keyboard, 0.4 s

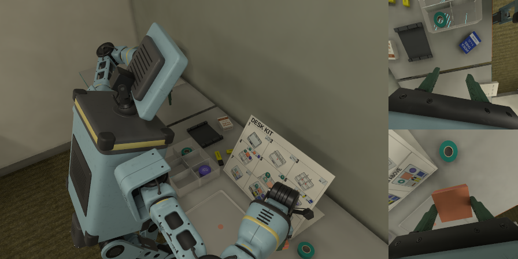R 211 883 482, 0 100 0, 13 0 -99, 75. L -204 778 1132, -1 100 0, -99 -1 -12, 63. Base. Camera 1012, -4 65 76, 100 6 0

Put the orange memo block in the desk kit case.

R> a46 r1 w76 e11 x10
